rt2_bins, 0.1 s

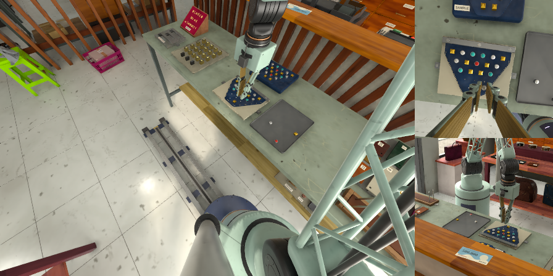R 563 364 940, -1 -2 -100, -34 -94 2, 14. Camera 33 243 1457, 38 24 -89, 52 -85 0

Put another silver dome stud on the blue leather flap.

0 134 140 126 128 128 128 255
